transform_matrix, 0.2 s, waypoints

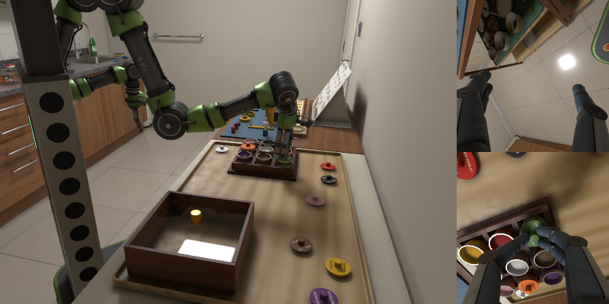R 497 -462 84, -3 -1 -100, -89 -46 4, 11, tips 0 -14 145, 12 14 146, -12 14 146. L 308 218 56, 57 0 -82, -82 0 -57, 126, tips 0 75 145, 12 -74 147, -12 -74 147. Base. Camera -215 -1165 510, 52 76 -40, 82 -57 1
right matrix: 0.455 -0.890 -0.033 0.497 -0.890 -0.455 -0.014 -0.462 -0.003 0.036 -0.999 0.084; gripper: 0.011; thumb: 0.000 -0.014 0.145; index: 0.012 0.014 0.146; middle: -0.012 0.014 0.146
left matrix: -0.003 -0.825 0.566 0.308 -1.000 0.003 -0.001 0.218 -0.001 -0.566 -0.825 0.056; gripper: 0.126; thumb: 0.000 0.075 0.145; index: 0.012 -0.074 0.147; middle: -0.012 -0.074 0.147
base: 0.000 0.000 0.000

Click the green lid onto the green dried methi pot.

right matrix: 0.455 -0.890 -0.033 0.496 -0.890 -0.455 -0.013 -0.462 -0.003 0.036 -0.999 0.094; gripper: 0.018; thumb: 0.000 -0.020 0.146; index: 0.012 0.016 0.147; middle: -0.012 0.016 0.146
left matrix: -0.003 -0.824 0.566 0.308 -1.000 0.003 -0.001 0.218 -0.001 -0.566 -0.824 0.056
